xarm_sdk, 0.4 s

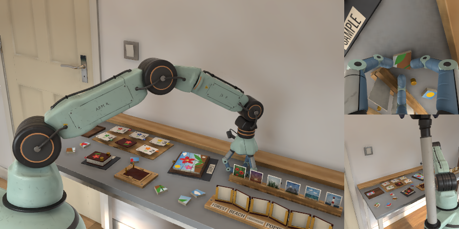R 466 -435 806, 1 1 -100, 43 -90 0, 36, tips 0 -27 133, 23 15 133, -20 12 131. Base. Camera -587 -695 1427, 83 43 -36, 47 -88 3
arm.set_servo_cartesian([466.2, -434.5, 806.3, -179.8, -0.6, 25.4])
arm.set_gripper_position(214)
arm.move_thumb(0.0, -27.1, 133.1)
arm.move_index(23.0, 14.5, 132.6)
arm.move_middle(-20.2, 11.9, 131.1)
base.move(0.0, 0.0, 0.0)

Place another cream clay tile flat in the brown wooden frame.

arm.set_servo_cartesian([465.5, -422.5, 842.6, -179.8, -0.6, 28.4])
arm.set_gripper_position(125)
arm.move_thumb(0.0, -24.1, 132.0)
arm.move_index(20.3, 10.5, 130.9)
arm.move_middle(-19.8, 11.8, 130.9)
